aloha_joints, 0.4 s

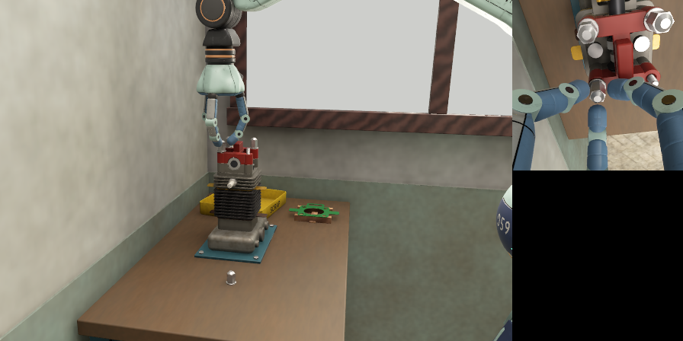R joints 13 47 62 1 66 -146, 616 -148 239, -1 0 -100, -67 75 0, 19, tips 0 -17 147, 16 9 147, -14 8 146. Torso joints 299. Base. Camera 520 792 411, 2 -97 -25, -100 -3 1
[0.233, 0.822, 1.077, 0.023, 1.145, -2.542, 0.13, 0.000, -0.017, 0.147, 0.016, 0.009, 0.147, -0.014, 0.008, 0.146, 0.299, 0.000, 0.000, 0.000]

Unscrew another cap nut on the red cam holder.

[0.230, 0.817, 1.075, 0.015, 1.150, -1.639, 0.13, 0.000, -0.018, 0.147, 0.016, 0.010, 0.147, -0.015, 0.009, 0.146, 0.299, 0.000, 0.000, 0.000]
